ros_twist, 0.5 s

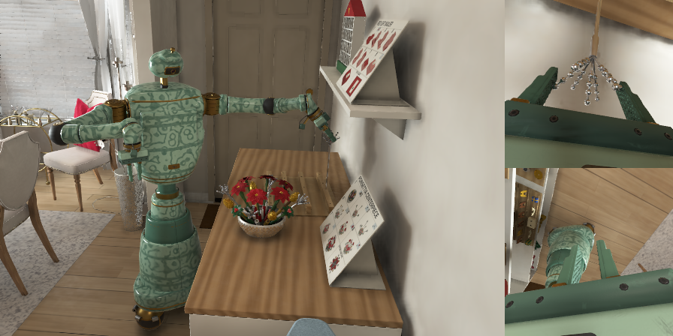R 393 -241 1046, 0 1 -100, 7 -100 -1, 25. L 540 659 1159, 31 57 -76, -87 49 1, 90. Base. Camera 2014 -561 1691, -82 44 -35, 47 88 2

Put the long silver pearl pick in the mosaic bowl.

right_twist: {linear: {x: 0.000, y: 0.000, z: 0.000}, angular: {x: 0.00, y: 0.00, z: 0.00}}
right_gripper: {position: 0.025}
left_twist: {linear: {x: -0.032, y: -0.208, z: 0.133}, angular: {x: -0.06, y: -0.07, z: -0.18}}
left_gripper: {position: 0.086}
cmd_vel: {linear: {x: 0.000, y: 0.000}, angular: {z: 0.000}}
